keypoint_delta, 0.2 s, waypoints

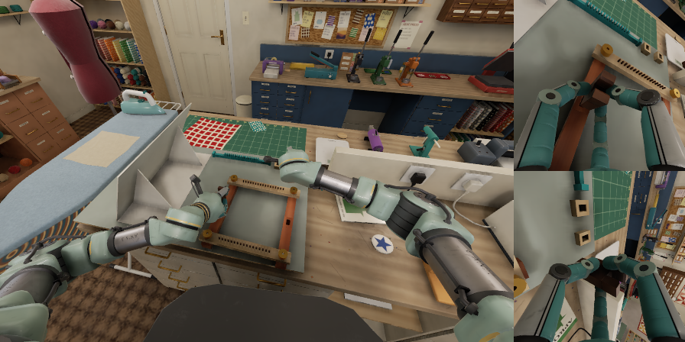R 144 503 566, 19 59 79, 60 -70 38, 16, tips 0 -9 147, 12 7 144, -20 14 147. L -119 545 422, 21 58 78, 61 -71 36, 19, tips 0 17 146, 19 -11 147, -13 -5 146. Base. Head 7 44. Camera 1541, 0 70 71, 100 0 0

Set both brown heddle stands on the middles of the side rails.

R471503348508489508489511496t500506497i498499499m508493497 L502503500487512495506490506t500498499i494504498m503499499 B500500499
